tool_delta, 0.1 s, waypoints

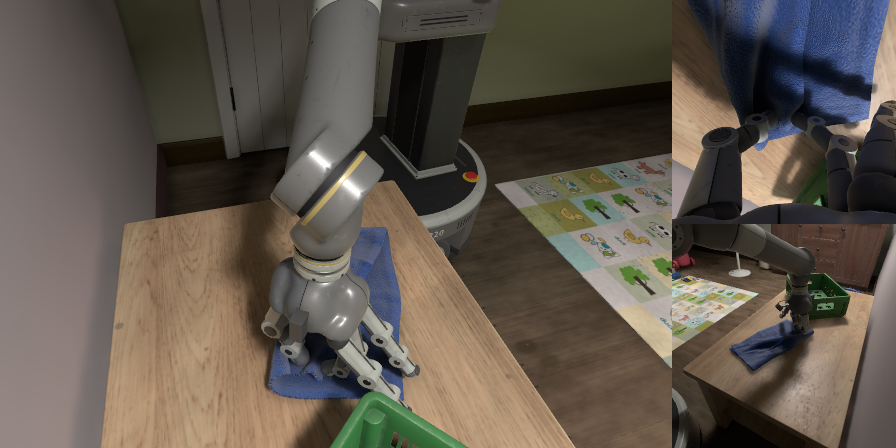R -14 504 291, -4 100 -6, 93 2 -36, 17, tips 0 -21 176, 30 122 159, 0 20 178, -30 125 157. Camera 534, 2 67 74, 100 -3 0

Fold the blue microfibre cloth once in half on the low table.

R500495500500500500489t500505500i500503498m500494500r500500500
